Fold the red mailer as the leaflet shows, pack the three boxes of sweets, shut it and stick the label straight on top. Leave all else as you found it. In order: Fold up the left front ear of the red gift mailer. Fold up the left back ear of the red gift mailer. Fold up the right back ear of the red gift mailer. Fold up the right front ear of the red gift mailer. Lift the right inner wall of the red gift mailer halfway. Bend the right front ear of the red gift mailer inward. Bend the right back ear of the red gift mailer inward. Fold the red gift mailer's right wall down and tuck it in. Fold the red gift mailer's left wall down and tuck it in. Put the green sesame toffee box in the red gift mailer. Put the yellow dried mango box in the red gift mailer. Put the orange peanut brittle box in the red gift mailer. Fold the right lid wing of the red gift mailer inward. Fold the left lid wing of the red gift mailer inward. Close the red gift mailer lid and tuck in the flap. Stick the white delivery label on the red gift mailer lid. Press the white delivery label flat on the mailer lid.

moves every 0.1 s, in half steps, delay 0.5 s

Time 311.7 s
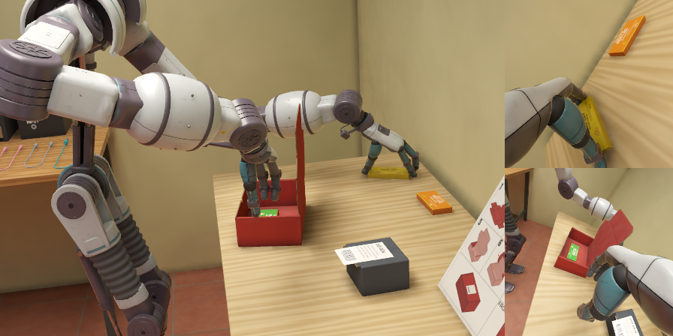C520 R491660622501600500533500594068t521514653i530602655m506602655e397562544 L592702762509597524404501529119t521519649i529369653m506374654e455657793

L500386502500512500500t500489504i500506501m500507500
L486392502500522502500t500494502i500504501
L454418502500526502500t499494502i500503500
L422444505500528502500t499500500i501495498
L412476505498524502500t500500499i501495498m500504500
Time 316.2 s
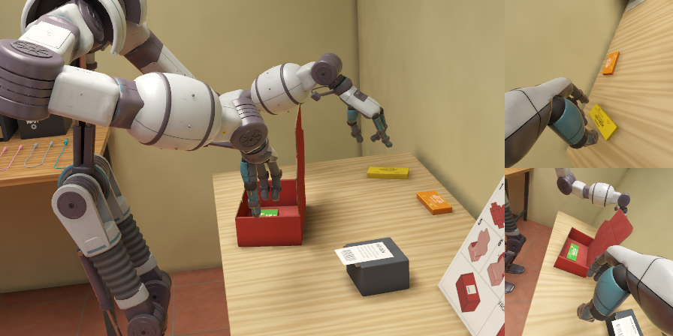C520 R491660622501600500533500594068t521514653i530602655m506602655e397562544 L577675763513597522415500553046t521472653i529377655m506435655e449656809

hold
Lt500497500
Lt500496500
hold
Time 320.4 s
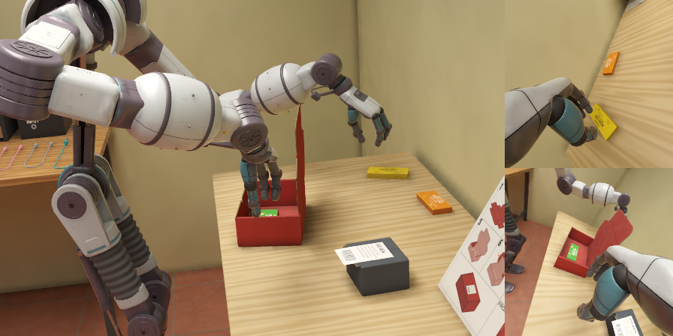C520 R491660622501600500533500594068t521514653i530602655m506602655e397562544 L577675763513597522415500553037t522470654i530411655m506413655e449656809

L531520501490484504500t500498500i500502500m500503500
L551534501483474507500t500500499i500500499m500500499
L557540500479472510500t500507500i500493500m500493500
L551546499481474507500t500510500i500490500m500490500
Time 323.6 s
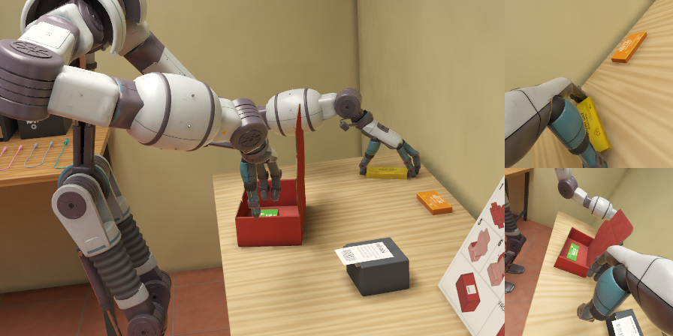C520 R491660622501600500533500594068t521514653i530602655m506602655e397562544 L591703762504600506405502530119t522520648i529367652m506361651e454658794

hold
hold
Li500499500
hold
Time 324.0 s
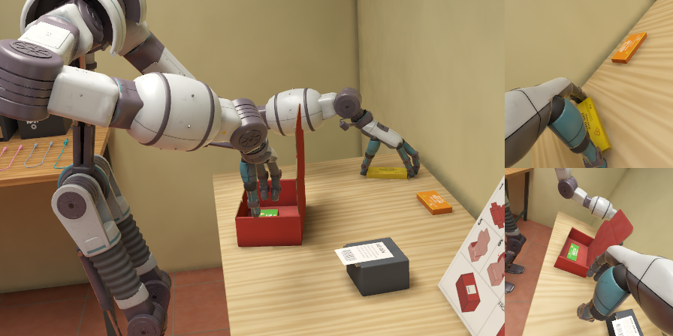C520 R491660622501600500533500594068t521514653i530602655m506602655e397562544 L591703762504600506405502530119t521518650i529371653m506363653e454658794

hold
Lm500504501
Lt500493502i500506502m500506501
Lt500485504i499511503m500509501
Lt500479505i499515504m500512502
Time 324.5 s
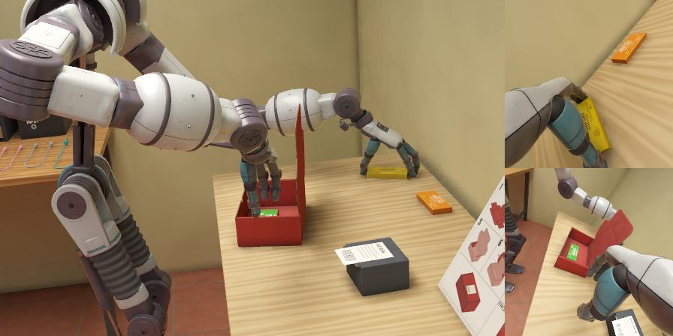C520 R491660622501600500533500594068t521514653i530602655m506602655e397562544 L591703762505600506405503530119t521519649i530368652m506364653e454658795

hold
hold
Li500514504
Lt501483504
Li500515504
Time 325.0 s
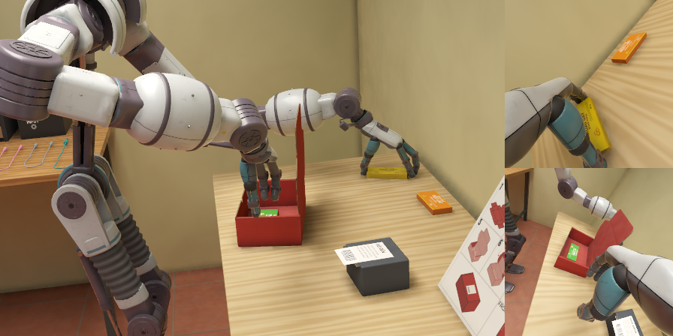C520 R491660622501600500533500594068t521514653i530602655m506602655e397562544 L591703762504600506405502530119t521516650i530371654m506365652e454658795

hold
L496510503
L496502503
L498492502t502482503i499516504
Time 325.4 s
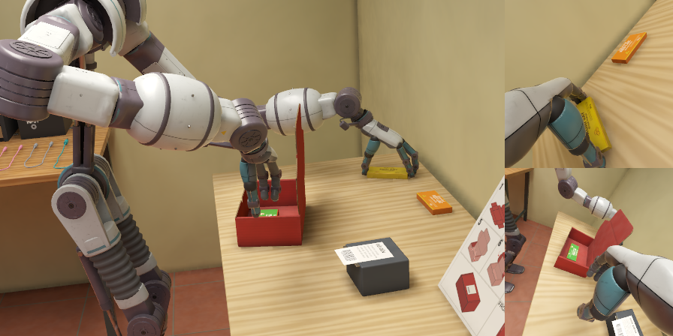C520 R491660622501600500533500594068t521514653i530602655m506602655e397562544 L591702762504600506405502530119t521514651i530370654m506368653e454658794

L498478502
L500464500
L500460500i498518505m500503501
L500468500
L500484500
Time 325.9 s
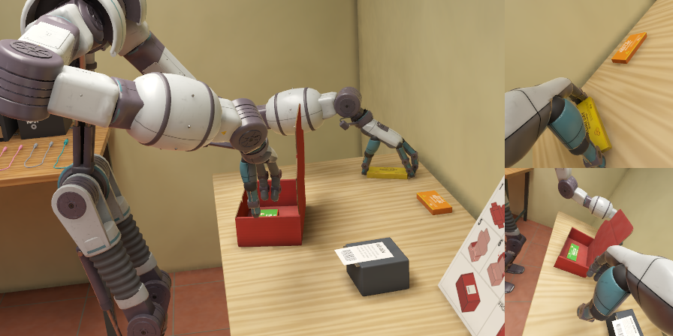C520 R491660622501600500533500594068t521514653i530602655m506602655e397562544 L591702762504600506404502530119t520514651i531370654m506370653e454658795

hold
Lt499485502i499519505m501505500
hold
hold
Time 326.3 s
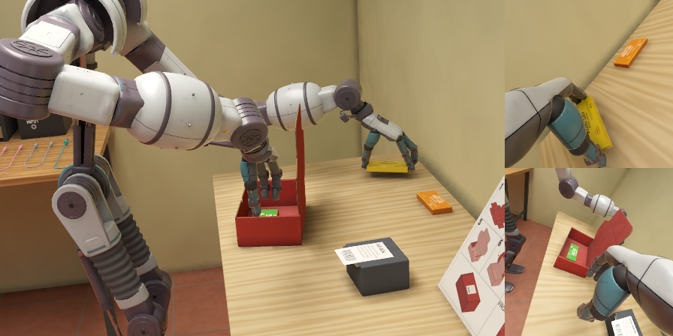C520 R491660622501600500533500594068t521514653i530602655m506602655e397562544 L591696762503600507404501530119t522512652i530369653m506371654e456657796

Lt498486502i499521505
hold
hold
Li499518505m500505501
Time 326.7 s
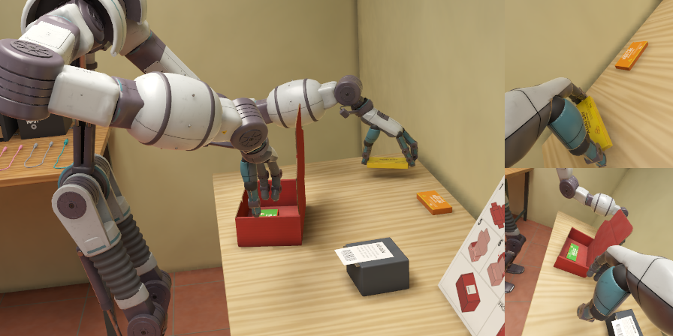C520 R491660622501600500533500594068t521514653i530602655m506602655e397562544 L591693762502600507404500530119t522512652i530368653m506370654e456656796

L500500500
L498468500i499521505
L496424501
L472410501500506500500i499519505
L435430501500516500500
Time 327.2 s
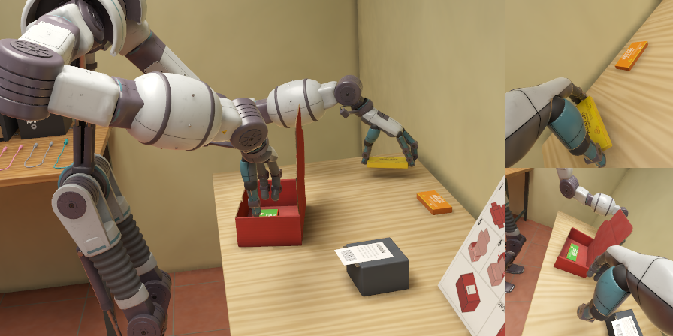C520 R491660622501600500533500594068t521514653i530602655m506602655e397562544 L591693762502600507404500530119t522512652i530369653m506370654e456656796

L407462504500522502500
L395480506500526502500i499522506
L392492507498528502500
L389496505498528502500i499520505
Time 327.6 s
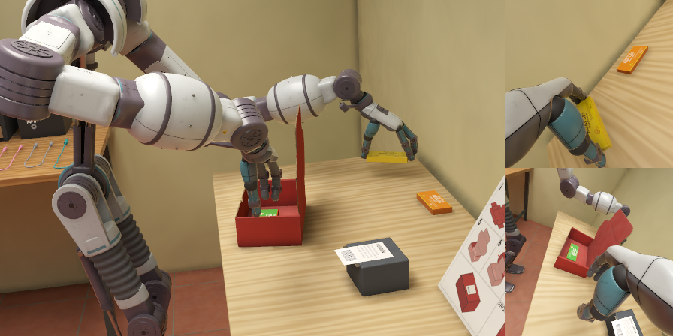C520 R492660622501600500533500594068t521514653i530602655m506602655e397562544 L591686762503600507404500530119t521512652i530369653m506370654e457655797

L389494503498526502500
L389494503501526504500e425510547
L389494503501528504500
L389496503499528504500
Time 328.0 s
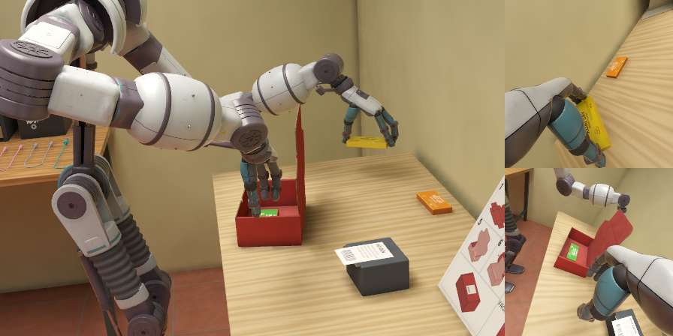C520 R491660622501600500533500594068t521514653i530602655m506602655e397562544 L573675763504600507410501543119t521512652i530368653m506370654e447658807

L389496505498526502500
L389496505498526502500
L388494497501528504500e429488547
L390494488501530504500e434488540
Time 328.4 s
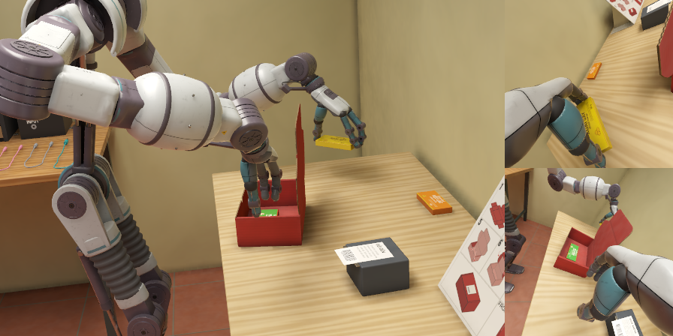C520 R491660622501600500533500594068t521514653i530602655m506602655e397562544 L549674764506600506420501560119t521514651i531369653m506372654e430661819

L401496466498532502500e452490527
L417496441498534502500e477496510
L439498417501534504500e512506488
L461498401501530504500e539516467
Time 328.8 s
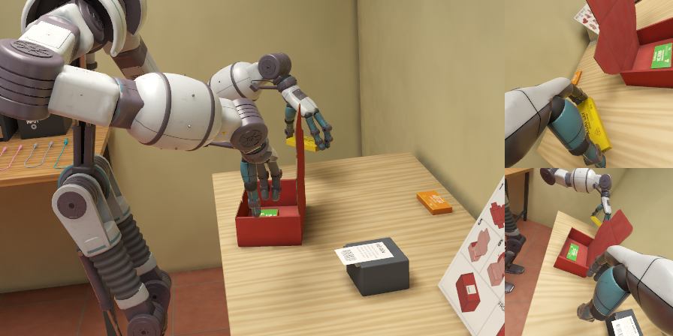C520 R491660622501600500533500594068t521514653i530602655m506602655e397562544 L525673765507600505434501575119t521514651i531369653m506372654e413660831

L475498393498528502500t501484503i498520505m501502500e551522453
L481498390498528502500e555524444
L483496389498528502500e559522439
L483498389498526500500e558520435
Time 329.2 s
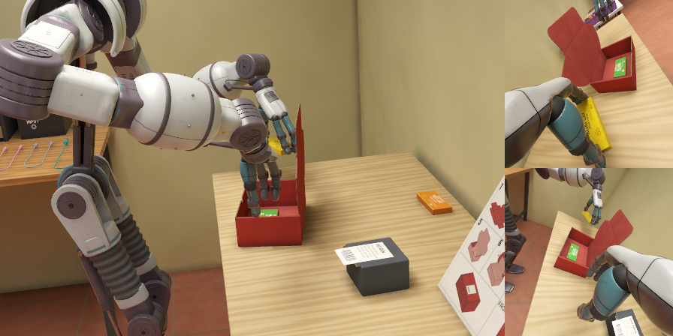C520 R491660622501600500533500594068t521514653i530602655m506602655e397562544 L504672758508600503453501588119t521514651i531369653m506372654e402659836

L483498391498526500500e555518432
L483496391498528500500e555514428
L483496391498528500500e554512426
L483502391498528500500e550510424
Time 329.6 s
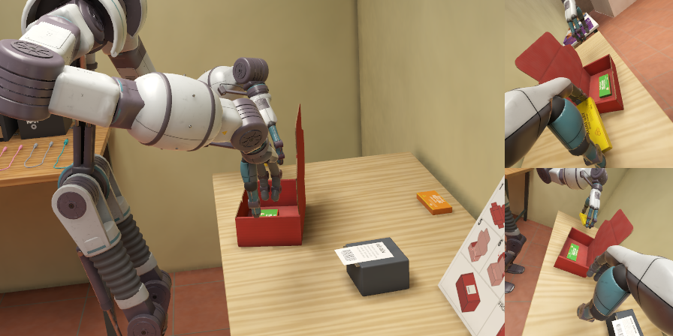C520 R491660622500600500533500594068t521514653i530602655m506602655e397562544 L497672736507600502474500596119t521514651i530370653m506372654e411663827

L492528408498522500500
L504558430498516500500
L513588459
L520600484498502500500
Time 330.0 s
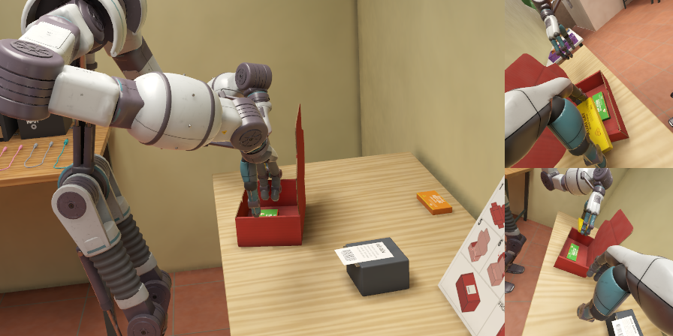C520 R491660622501600500533500594068t521514653i530602655m506602655e397562544 L493671712507600501494500600119t521515651i530370653m506372654e424667812

L516582499e475510498
L507548503
L500526502500500498500
L500520502
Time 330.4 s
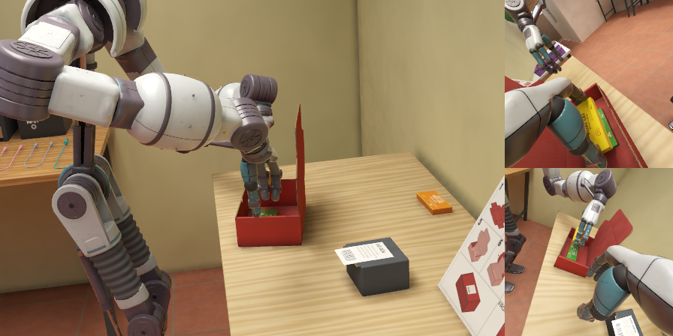C520 R491660622500600500533500594068t521514653i530602655m506602655e397562544 L491678692507600500511499599119t521515651i530370653m506372654e431668799

L500516502
hold
L500500500
Lt501484503i499520505m499501500
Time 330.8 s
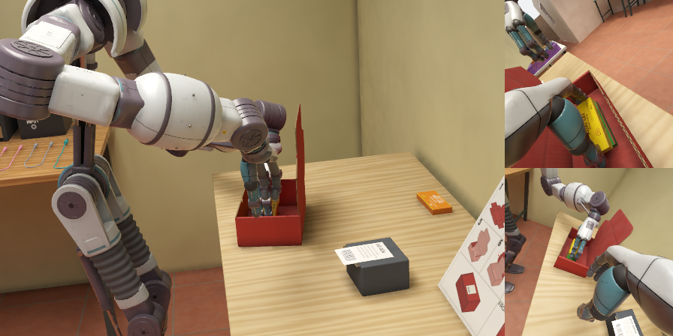C520 R491660622501600500533500594068t521514653i530602655m506602655e397562544 L494694690506600499512500599119t521515651i530370653m506372654e428670797

hold
L500500500
hold
hold
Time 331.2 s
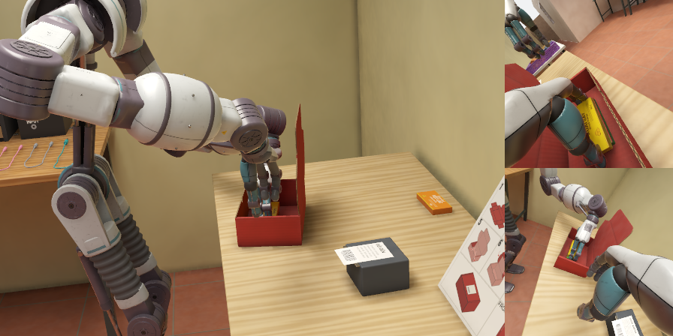C520 R491660622501600500533500594068t521514653i530602655m506602655e397562544 L494697690507600499512500599119t521515651i530370653m506372654e426670798

Lt500490502i500513503
Lt500498501i500503501
Lt500501500i500499500m500499500
hold
Lt500498501i500497499m500498500
L500500500t500499500m500498500
Lt500501499i500494497m500496499
Lt500505497i500493496m500493497
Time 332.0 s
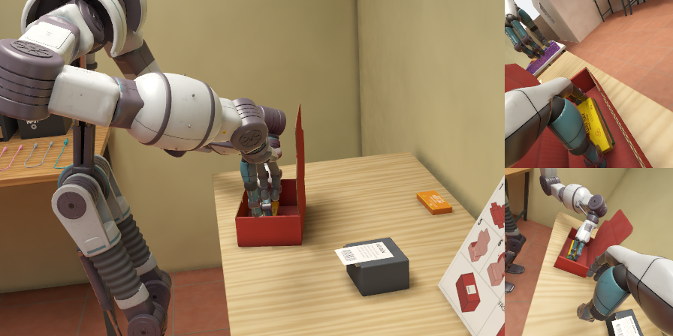C520 R491660622501600500533500594068t521514653i530602655m506602655e397562544 L494697690507600499512500599119t522518650i530372654m506373654e426670798

Lt500507496i500491494m500491495
Li500495497m500494497
Lt500502499i500496497
Lt499499500i500499499
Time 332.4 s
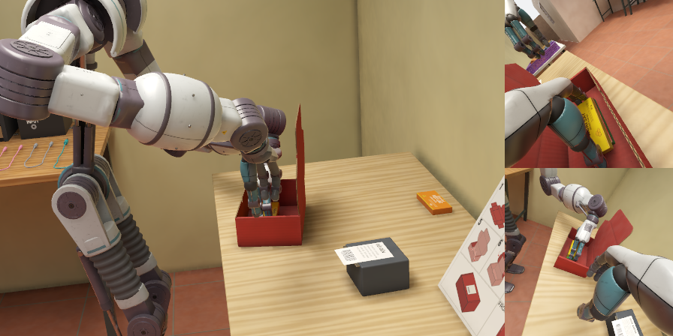C520 R491660622501600500533500594068t521514653i530602655m506602655e397562544 L494697690507600499512500599119t522519650i530369653m506370654e426670798

hold
Lt500498500i500501500
L498486500
L490446502
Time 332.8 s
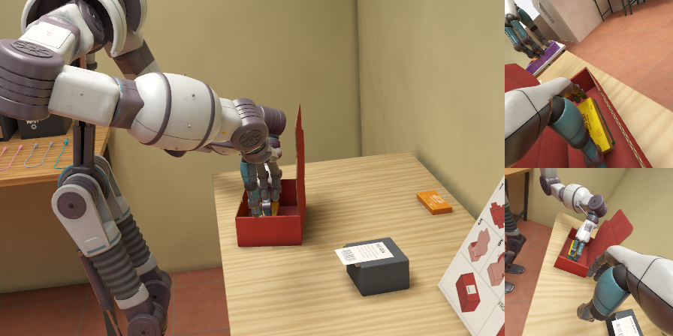C520 R491660622501600500533500594068t521514653i530602655m506602655e397562544 L494697690507600499512500599119t522525646i530362649m505362650e426670798

L483408505
L478392512e523490502
L482400527e520490509
L494422558500498500500
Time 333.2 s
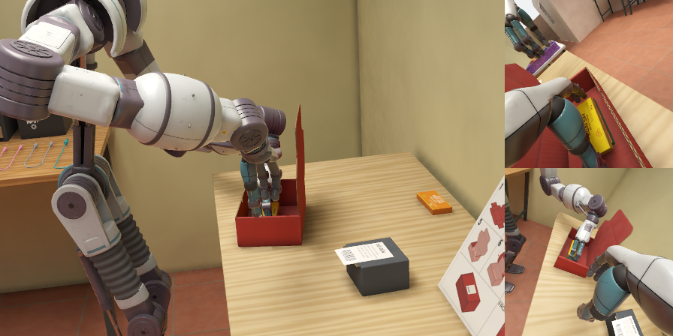C520 R491660622501600500533500594068t521514653i530602655m506602655e397562544 L494697690507600499512500599119t521523647i530362649m505361650e426670798

L503450587500496502500
L510476606500496502500
L515494613e471478580
L515500613502498500500e465478579
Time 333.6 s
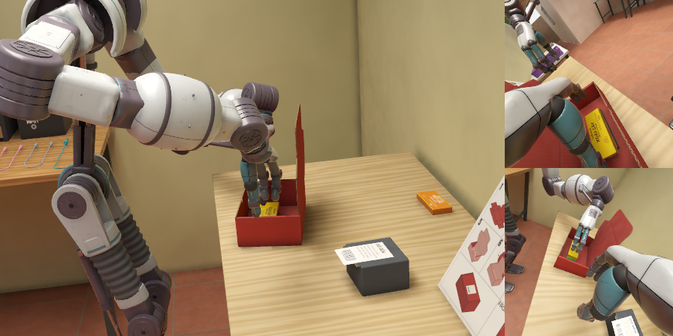C520 R491660622501600500533500594068t521514653i530602655m506602655e397562544 L490678692508600499512500599119t521522647i530363649m505361650e430669799

L517502611502496500500e465474579
L517502611502496500500e465470577
L517500611502496500500e466466573
L517502611502496500500e465464569
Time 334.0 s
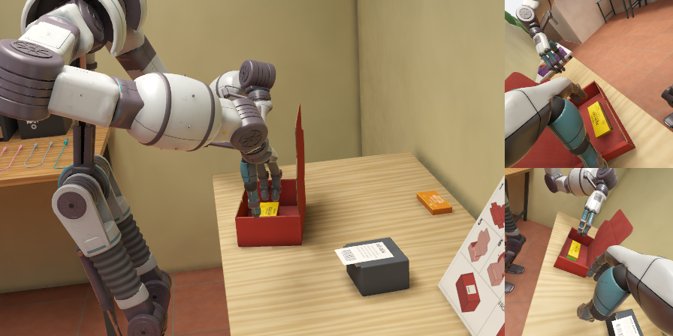C520 R491660622501600500533500594068t521514653i530602655m506602655e397562544 L491668711508600499510501600119t521522647i530363649m505361650e430665811

L521502610e468464564
L531500606502496500500e477466555
L547500595502494500500t500502498i500497498m500498498
L569500573t500504497i500496497m500496497
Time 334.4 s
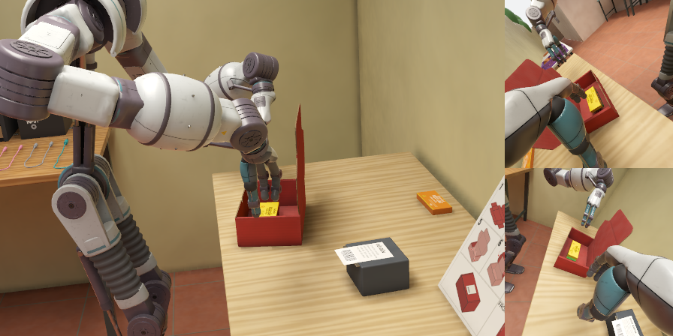C520 R491660622501600500533500594068t521514653i530602655m506602655e397562544 L495668735509600499507500600119t521522647i530363649m505361650e422660828

L592498549502496500500i500496498
L605498520502496500500t500502499
L609498499500496500500e584500459
L612496489500496498500e587500451
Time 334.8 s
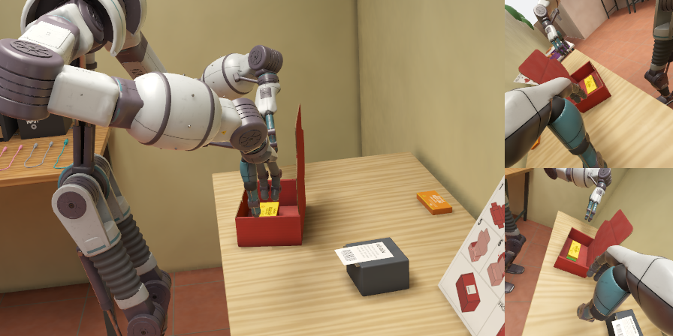C520 R491660622501600500533500594068t521514653i530602655m506602655e397562544 L501668758509600499504500600119t521522647i530363649m505361650e415652842

L611498483502496498500
L611496483502496498500
L609496483502496498500
L611496485501496496500
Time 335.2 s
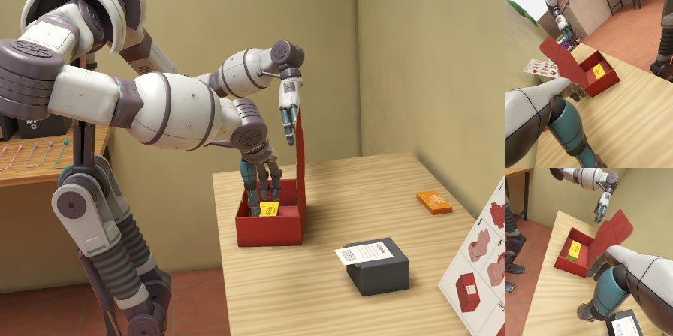C520 R491660622501600500533500594068t521514653i530602655m506602655e397562544 L522668767508600500502500600119t522526645i530358646m505358647e425648842

L611498483501496496500
L611496483501496496500
L608498477501496496500
L606496468501496496500
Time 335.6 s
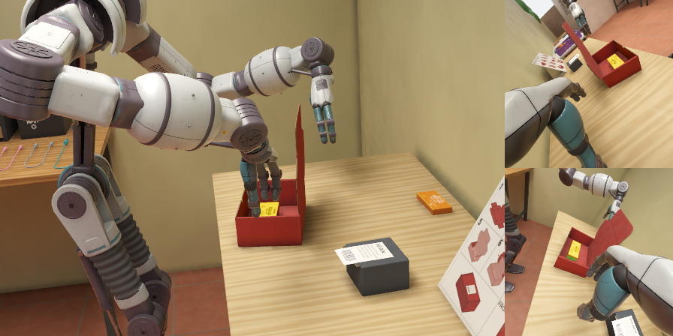C520 R491660622501600500533500594068t521514653i530602655m506602655e397562544 L546667764508600500499500600119t522526645i530358646m505357647e444646832

L599498452502496498500
L590496434502496498500
L575498416501496496500
L561496404501494496500
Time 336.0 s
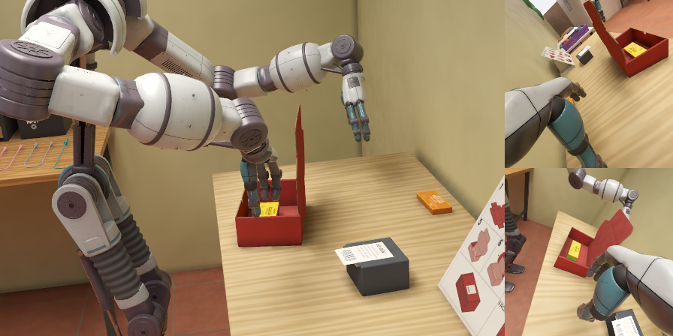C520 R491660622500600500533500594068t521514653i530602655m506602655e397562544 L570666761509600500496500600119t522526645i530358646m505357647e463640820

L547496396
L540496392501496496500
L540498392
L540498392499496496500
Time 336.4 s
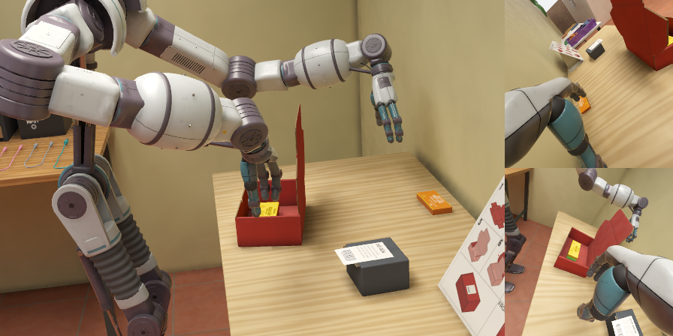C520 R491660622500600500533500594068t521514653i530602655m506602655e397562544 L590666749509600500494500600119t522526645i530358646m505357647e480630805

L538498390
L538498390502496498500
L532496403
L518498442
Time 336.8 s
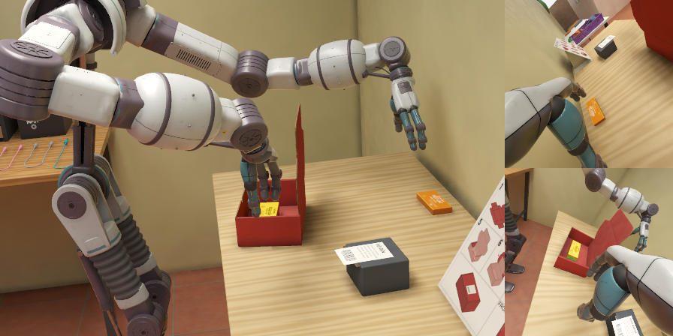C520 R491660622500600500533500594068t521514653i530602655m506602655e397562544 L600665728510599501490500600119t522526645i530358646m505357647e490623788

L505502481
hold
hold
hold
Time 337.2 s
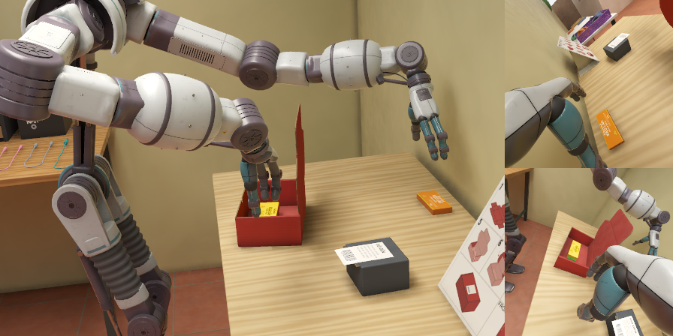C520 R491660622500600500533500594068t521514653i530602655m506602655e397562544 L609665705511599502488500599119t522526645i530358646m505357647e497613768

hold
L501500494
hold
hold
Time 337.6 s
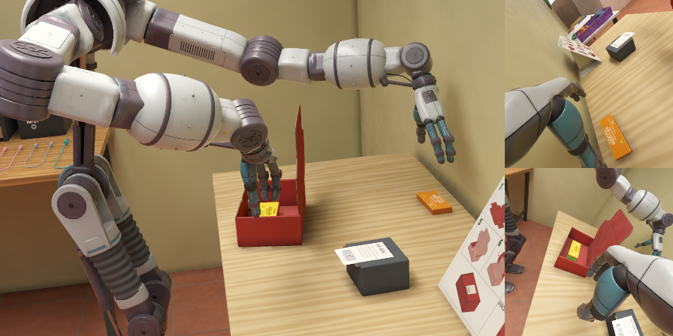C520 R491660622501600500533500594068t521514653i530602655m506602655e397562544 L610665701511599502488499599119t522526645i530358646m505357647e499608761

hold
R498504500 L500508500
R496522499500500502500e508504501 L496532499498500502500e498540500
R494544499501500504500e518508499 L494558499499500504500e499584506
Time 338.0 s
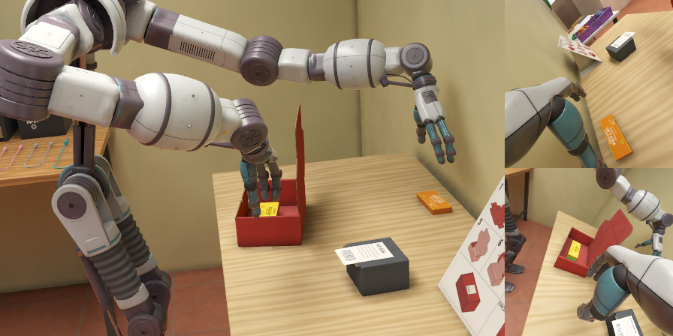C520 R491660622501600500533500594068t521514653i530602655m506602655e397562544 L610665700512599502488500599119t522526645i530358646m505357647e499608761

R496558501501500504500e526512500 L494578501e502614512
R506550501e524508500 L505554503e504604513
R504542501e520508501 L507532503e506582509
R500536500500500498500e516508501 L502528502e506574509
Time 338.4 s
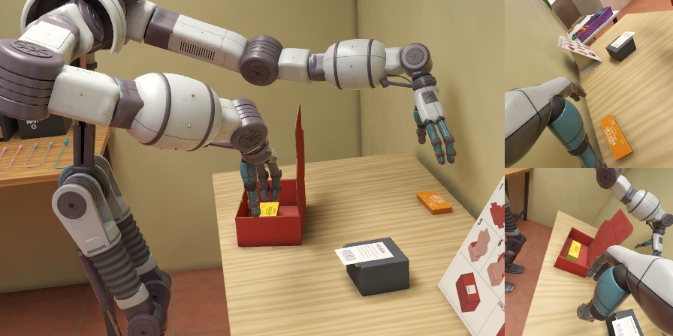C520 R491660622501600500533500594068t521514653i530602655m506602655e397562544 L610665700512599502488500599119t522526645i530358646m505357647e499608761

R502528498499500496500e513504504 L502516500502498498500e508572511
R504516499e509498505 L506500501501498496500e510560510
R506502501502500498500e502496502 L506490501e507528505
Re498500500
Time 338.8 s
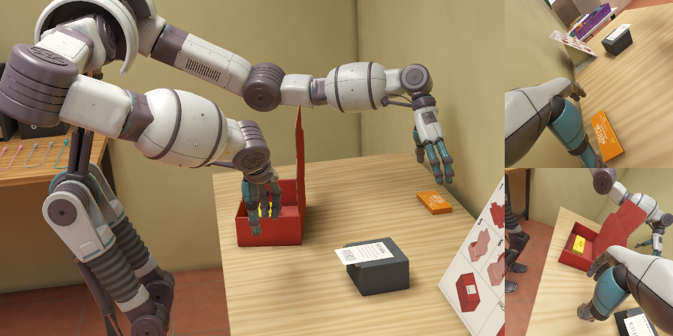C520 R491673622498600500533501594068t521514653i530602655m506602655e402565544 L609680700510600501488500599119t522526645i530358646m505357647e499628762

R500498500500500498500 L502494500
hold
hold
L502538500
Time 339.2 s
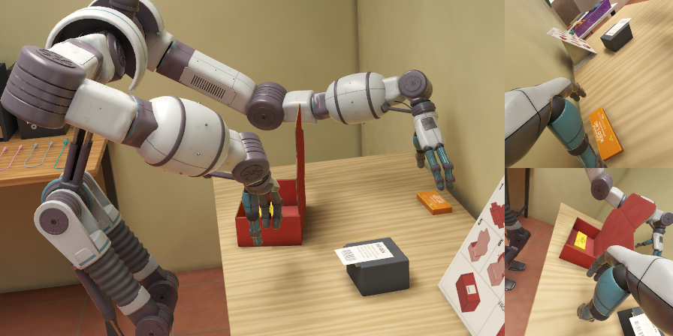C520 R491678622500600500534500594068t521514653i530602655m506602655e405566544 L610683700512599502487500599119t522526645i530358646m505357647e501643764

L502574500500500498500t500498501i500502501m500502501
L500592500t500497501i500503501m500501500
L502580500t500494503i500504502m500502501
L500562500t500501500i500499500m500499500
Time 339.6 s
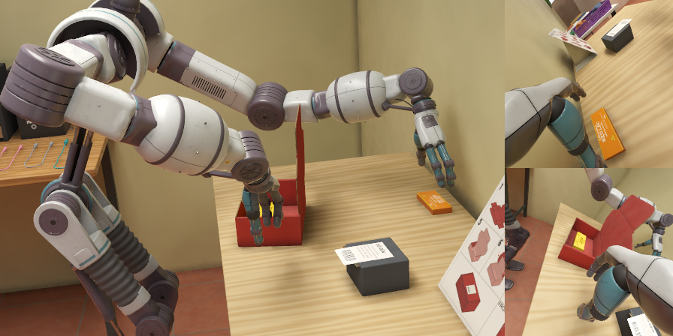C520 R491677622501600500533500594068t521514653i530602655m506602655e405565544 L610682700512599502487500599119t522526645i530358646m505357647e501644765

L498538498t500499500i500501500m501500500e498500502
L498516498t500496501i500504501m500502501
Lt500501500i499500500m500501501
Li500498500
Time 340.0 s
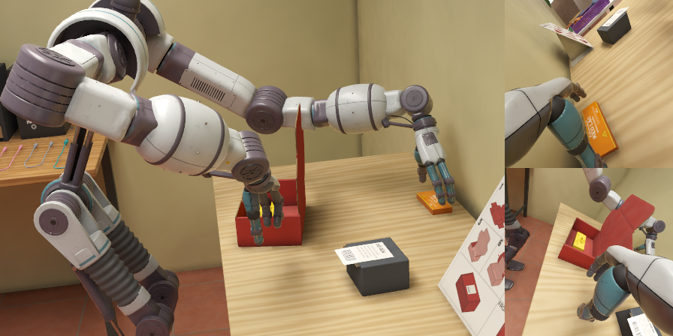C520 R491677622501600500533500594068t521514653i530602655m506602655e405565544 L611696700512599502487500599119t522524646i530360647m505359647e500646763

Lt500502500m500501501
Lt500496502i500503502m500505503
Lt500494503i500506503m500505503
L500502502i500506503m500505503
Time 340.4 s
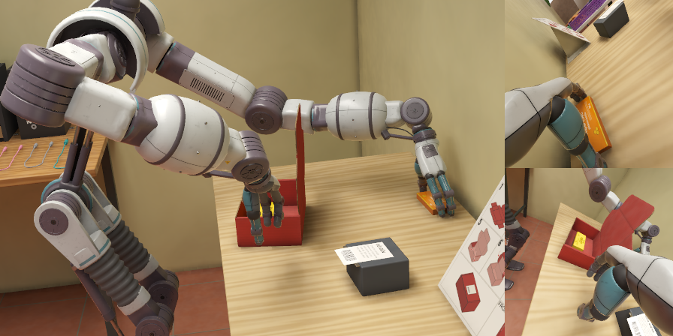C520 R491677622501600500533500594068t521514653i530602655m506602655e405565544 L611703700513599502487500599119t521520647i530363648m506360648e499646763

Lt500496502i500505503m500506503
Lt500497502i500504503m500506503
Lt500497502i500505503m500507503
Lt500496502i500506502m500508502
Lt500498500i500503501
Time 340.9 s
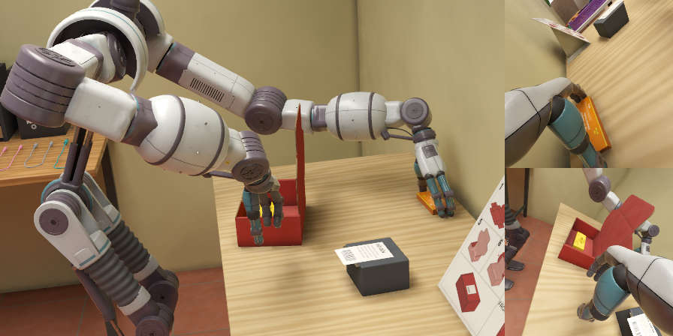C520 R491677622501600500533500594068t521514653i530602655m506602655e405565544 L611703700513599501487500599119t521520648i530363650m506362650e499646763

Lm500507501
Lt500497501
Lt500498501
hold
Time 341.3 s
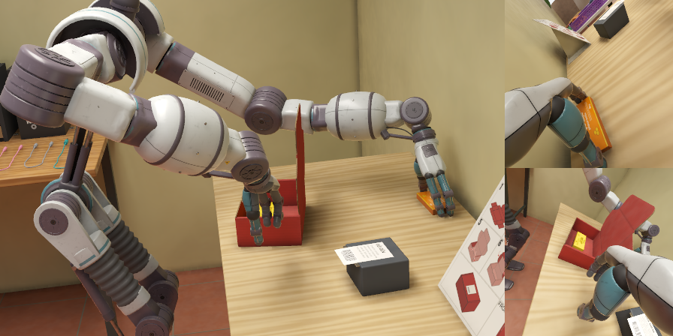C520 R491677622501600500533500594068t521514653i530602655m506602655e405565544 L611703700513599501487501599119t521518650i530368653m506364653e499646763

Lt500498500
hold
Lt500494502i500504501m501500500
Lt500486505i500509503m501503501
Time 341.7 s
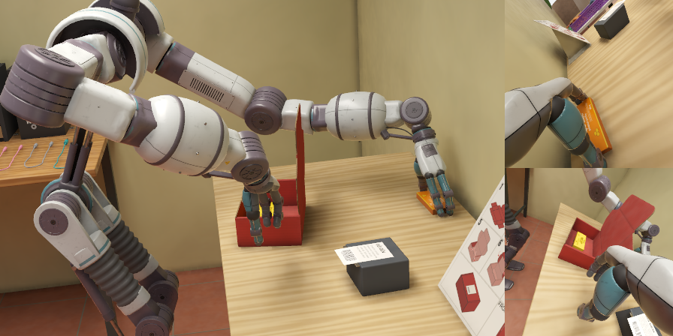C520 R491677622501600500533500594068t521514653i530602655m506602655e405565544 L611702700513599500487502599119t521519650i530370653m505369654e499646763

Lt500478506i500514504m500506501
Lt501474506i500515504m500507501
hold
Lt502477505i499516504
hold
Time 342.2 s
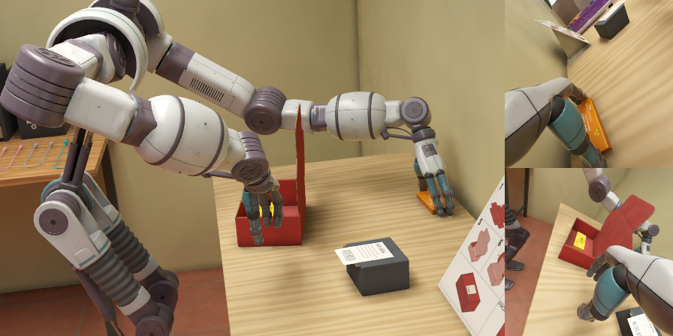C520 R491677622501600500533500594068t521514653i530602655m506602655e405565544 L611702700513599500487502599119t521518650i530370653m505369654e499647763

hold
hold
L500502502
L500490502
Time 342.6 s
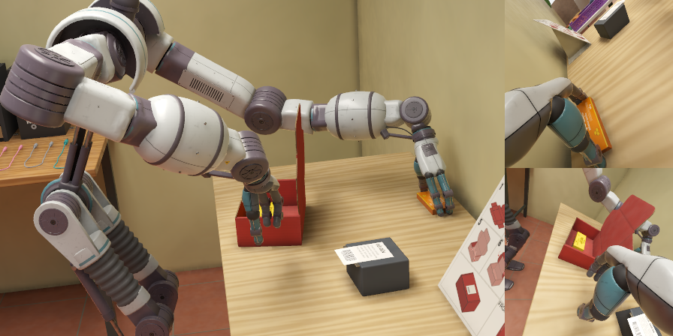C520 R491677622501600500533500594068t521514653i530602655m506602655e405565544 L611702700513599501487501599119t520515651i530370653m505371654e499646763

L500464500i499518505
L502444500
L500458500
hold
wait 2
